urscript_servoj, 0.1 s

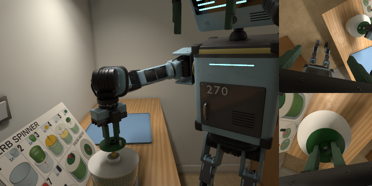R joints 88 29 -65 69 74 -104 133, 571 -232 188, -1 0 -100, -99 12 1, 26. L joints 142 -10 -118 25 -41 115 -145, 486 31 530, 1 0 -100, 0 -100 0, 110. Torso joints 511. Base. Camera 915 214 493, -72 -65 -25, -66 75 -5
servoj([1.5400, 0.4982, -1.1413, 1.1996, 1.2942, -1.8202, 2.3258]) # right
rq_move(194) # right
servoj([2.4868, -0.1704, -2.0520, 0.4373, -0.7164, 2.0068, -2.5256]) # left
rq_move(0) # left
set_torso([0.511])
set_base([0.000, 0.000, 0.0000])

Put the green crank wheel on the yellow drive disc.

servoj([1.5424, 0.4775, -1.1430, 1.1774, 1.2863, -1.8122, 2.3233]) # right
rq_move(255) # right
servoj([2.4864, -0.1712, -2.0517, 0.4363, -0.7160, 2.0069, -2.5253]) # left
set_base([0.000, 0.000, -0.0001])
